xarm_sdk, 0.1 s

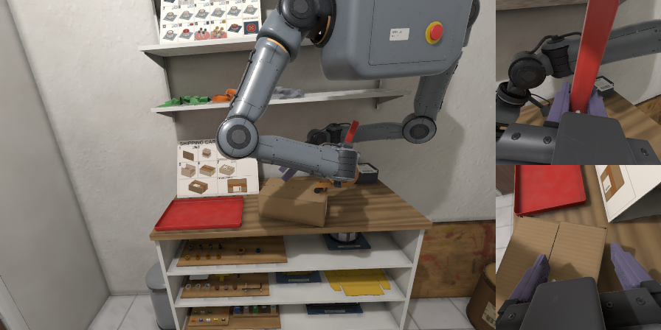R 317 175 142, 16 66 -73, 97 -24 0, 94. L 138 3 282, 81 -58 -3, -56 -77 -30, 26. Base. Camera -607 518 545, 92 -18 -34, -22 -97 -7
right.set_servo_cartesian([316.7, 174.7, 142.1, -180.0, -43.1, 76.3])
right.set_gripper_position(847)
left.set_servo_cartesian([137.8, 3.1, 282.1, -95.4, -72.7, -120.4])
left.set_gripper_position(237)
base.move(0.0, 0.0, 0.0)

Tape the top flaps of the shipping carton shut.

right.set_servo_cartesian([359.4, 167.1, 135.8, -180.1, -48.6, 74.2])
left.set_servo_cartesian([160.8, 35.7, 294.3, -111.4, -85.7, -104.5])
left.set_gripper_position(0)
base.move(-0.2, 0.1, 0.0)
